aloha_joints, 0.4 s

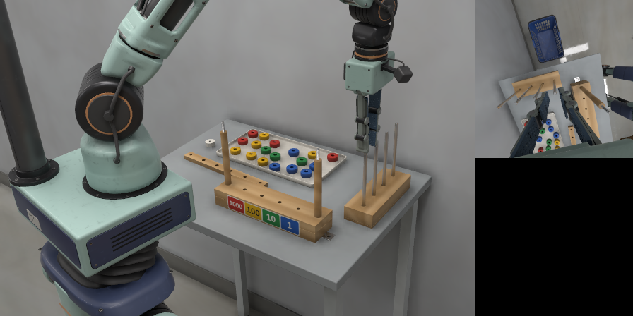R joints 34 35 21 99 -16 49 74, 513 -156 201, 0 0 -100, -98 -18 0, 26. Torso joints 414. Base. Camera -379 -819 781, 55 68 -49, 75 -66 -7
[0.592, 0.612, 0.375, 1.726, -0.285, 0.859, 1.296, 0.19, 0.414, 0.000, 0.000, 0.000]

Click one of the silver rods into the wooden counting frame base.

[0.578, 0.655, 0.351, 1.745, -0.301, 0.794, 1.306, 0.19, 0.414, 0.000, 0.000, 0.000]
